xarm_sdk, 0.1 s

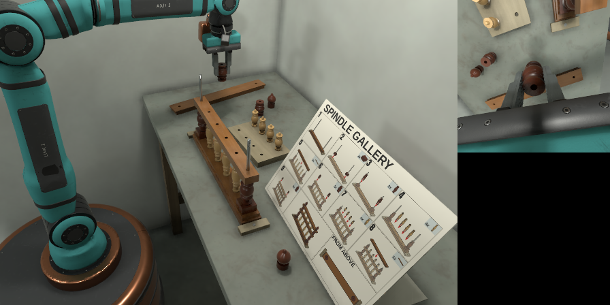R 598 220 202, 0 0 -100, -98 -19 0, 30. Camera 413 -864 718, 15 78 -61, 98 -19 0
arm.set_servo_cartesian([597.9, 219.5, 201.6, 179.9, -0.2, -79.2])
arm.set_gripper_position(229)

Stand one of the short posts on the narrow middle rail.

arm.set_servo_cartesian([582.0, 198.4, 278.7, 179.7, -0.3, -79.2])
arm.set_gripper_position(0)
